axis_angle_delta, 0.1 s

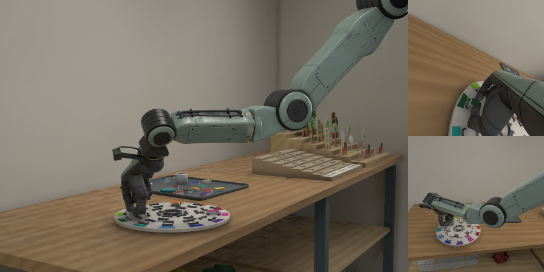R 543 481 24, 0 -1 -100, 87 -49 0, 5, tips 23 39 128, 24 72 131, 8 54 76, -14 52 67. Base. Camera -444 1566 364, 58 -81 -10, -82 -58 0

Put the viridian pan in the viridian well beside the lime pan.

position: 0.0 0.0 -0.2; rotation: -0.01 0.00 1.00 1.0; gripper: 0.0; thumb: 0.1 0.6 -0.2; index: 0.1 -0.6 -0.2; middle: 0.0 -0.1 0.0; ring: 0.0 0.0 0.0
base: 0.0 0.0 0.0
